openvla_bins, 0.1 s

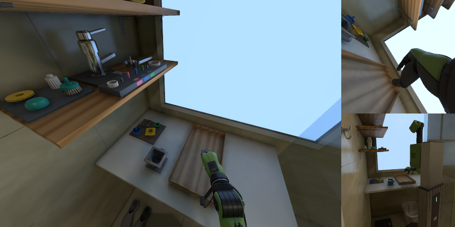R 180 221 571, 24 14 96, -32 -92 22, 17, tips 15 24 124, 15 69 125, 6 43 74, -10 40 66. Base. Camera 680, 0 -78 -63

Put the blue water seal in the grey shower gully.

128 128 128 128 128 128 44 128 128 128 128 128 128 128 128 128 128 128 128 128 128 141
